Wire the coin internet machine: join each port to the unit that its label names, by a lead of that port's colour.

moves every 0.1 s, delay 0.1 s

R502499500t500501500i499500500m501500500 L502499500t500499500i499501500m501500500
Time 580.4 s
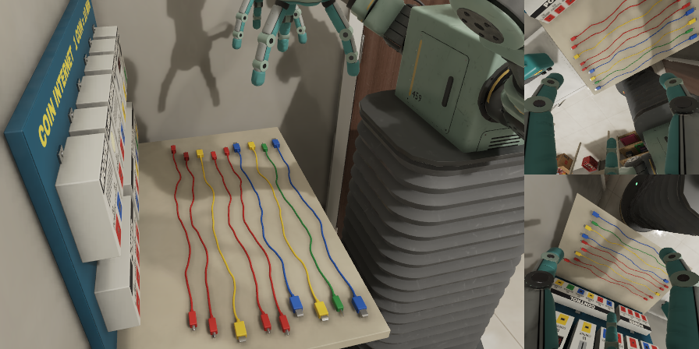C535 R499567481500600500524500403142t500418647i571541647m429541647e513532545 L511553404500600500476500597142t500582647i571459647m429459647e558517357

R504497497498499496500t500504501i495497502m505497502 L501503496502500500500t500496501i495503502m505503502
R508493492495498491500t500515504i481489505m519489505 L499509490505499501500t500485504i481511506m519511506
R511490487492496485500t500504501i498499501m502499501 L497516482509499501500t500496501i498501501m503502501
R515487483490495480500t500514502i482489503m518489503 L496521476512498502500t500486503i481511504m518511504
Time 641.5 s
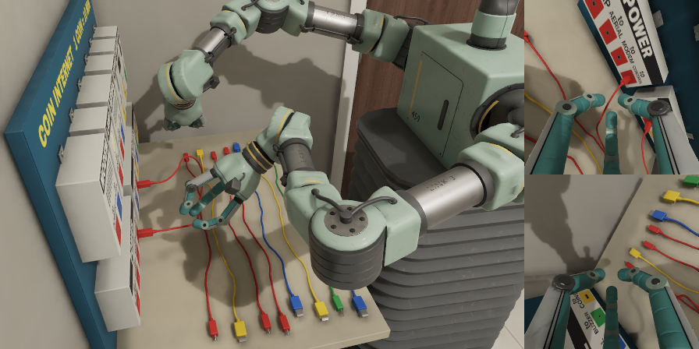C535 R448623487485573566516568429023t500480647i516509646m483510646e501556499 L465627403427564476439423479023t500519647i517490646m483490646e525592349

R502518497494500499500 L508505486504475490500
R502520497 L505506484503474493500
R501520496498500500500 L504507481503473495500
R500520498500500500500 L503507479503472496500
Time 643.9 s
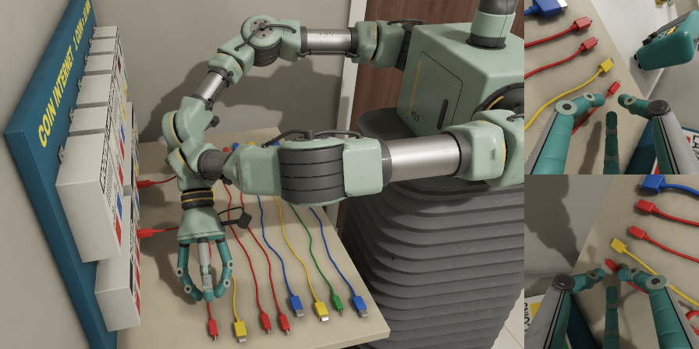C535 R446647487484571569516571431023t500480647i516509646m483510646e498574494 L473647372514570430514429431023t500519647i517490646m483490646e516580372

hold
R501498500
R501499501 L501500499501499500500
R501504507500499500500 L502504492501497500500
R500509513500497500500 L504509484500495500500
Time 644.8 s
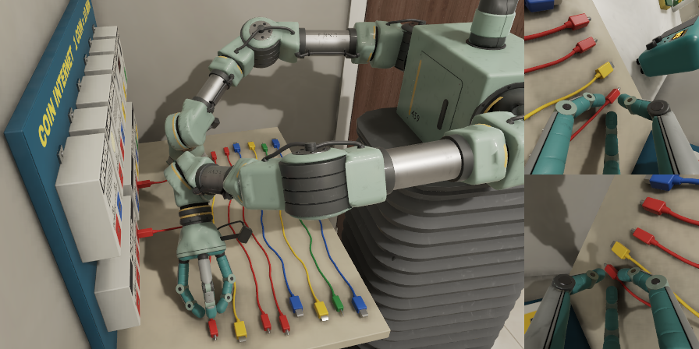C535 R445652492482571568518571431023t500480647i516509646m483510646e498577498 L475652366518571432518429432023t500519647i517490646m483490646e517583368

L504505489
R501502504t500504500i497498500m503498500 L503502495t500495500i497502500m503502500
R501502501t500505500i496498500 L503503498t500494500
R501504501t500505500i496498500m503498500 L502505499t500494500i496502501m504502501
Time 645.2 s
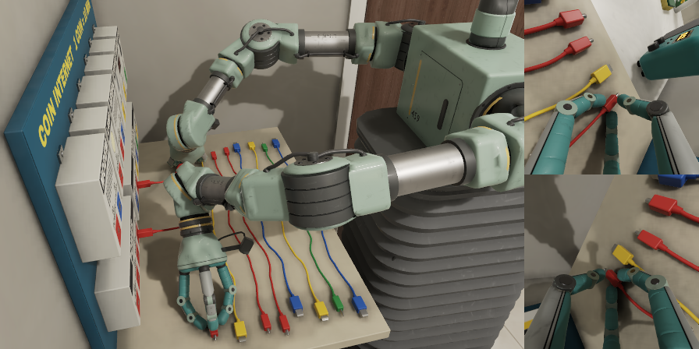C535 R445654494482571568518571432020t500482647i515508647m484509646e498579501 L475654363519571432518429432019t500517647i515491646m484492646e518585365

Rt500505500i496498500m504498500 Lt500494499i496502500m504501500
R501503500t500505500i500501500m499501501 Lt500494500i498500501m502499501
Rt500505500 Lt500495500i501497500m499497500
Rt500505500 Lt500500499i498498500m502498500
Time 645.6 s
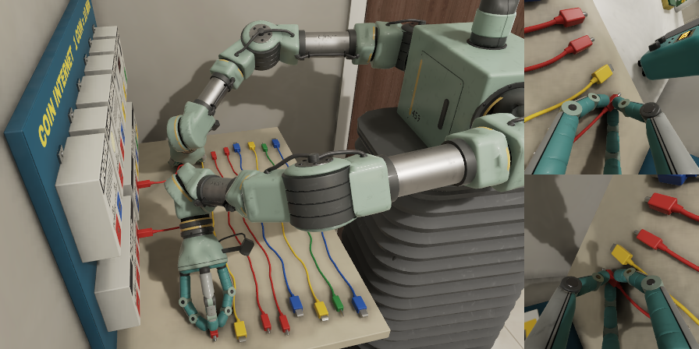C535 R445655494482571568518571432011t500489647i513505646m486505646e498579501 L475655363519571432518429432009t500510647i513495646m487495646e518586366

Rt500501499i499502500m500502500 L502502499500500500500t500496496i491502496m508502496
Rt500504497i493498497m507499497 Lt500491494i485506493m514506493
Rt500509494i487495493m513495494 Lt500488494i483507491m517507491
Rt500512493i483493491m516494492
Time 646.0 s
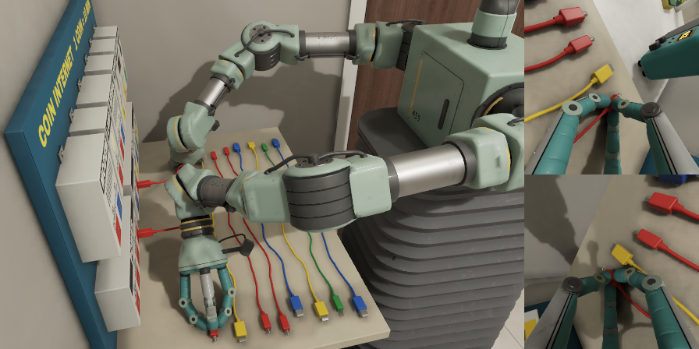C535 R445655495482571568518571432008t500491646i512504645m487505645e498580501 L475655363519571432518429432006t500509645i512496646m488496645e518586366

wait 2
R503488495500498500500t500510495 L501489504500502500500
R505475491500495500500 L502476508500506500500
R507460485500489500500 L503466510499512500500
R510452481501483501500t500506497i484494491m516494492 L506463508498518500500t500493496i483506490m517506491
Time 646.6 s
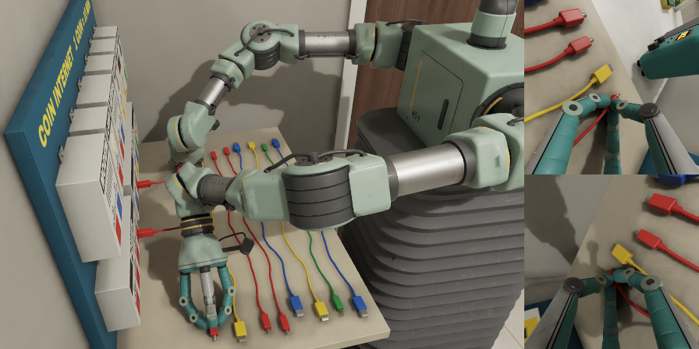C535 R445653494481571568519571432005t500494644i511504645m488505645e498578501 L475654363518570431517429432004t500506645i512496646m488496645e518584365

R513452472501478501500m516494491 L508470506497522500500
R515455463501475501500i483494491 L509478503497525500500
R516459453501474500500 L508486502498526500500e509497476
R517461447501474500500 L507489500498526500500e510503474
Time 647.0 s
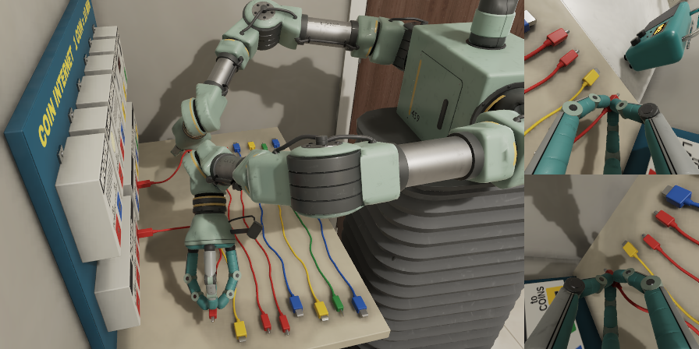C535 R447640487467570563531571437005t500494644i511504645m488505645e499567504 L476644365503569428503427431004t500506644i512496646m488496646e520576361

R518461443501474500500i483495490 L507490499499526500500
R519460441501474501500m517495491 L507490498499526500500i482506490m518506490
R519460440501474501500 L506489498499527500500
R519461439501474502500 L505488498499527500500
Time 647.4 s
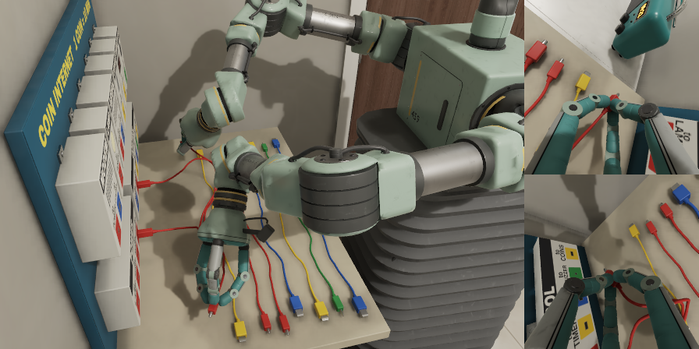C535 R452629470451569553547572449005t500494644i511504645m488505645e500558500 L477641365484568428485426434004t500506644i512496646m488496646e523576352

R519462438501474502500t500505497i482495490 L505488499499527500500
R518463438502474502500 L504487499500526500500
R518463437502474503500 L504487500500526501500t500494497i481505490m519505490
R518464437502475504500t500505498m517495490 L503486500499526501500
